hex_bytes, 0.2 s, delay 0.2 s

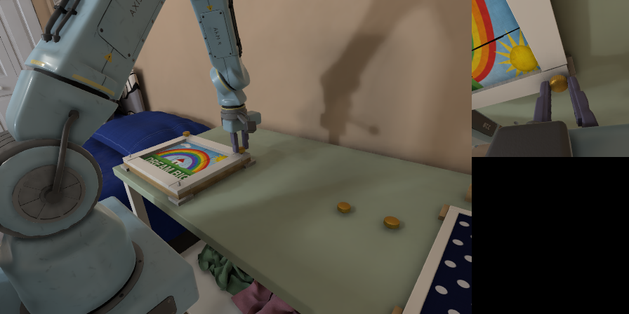R -23 285 670, 0 100 0, 80 0 60, 23. Base. Camera 341, -4 42 91, 100 10 0

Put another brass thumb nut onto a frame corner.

833810801801806D31BFB800800800
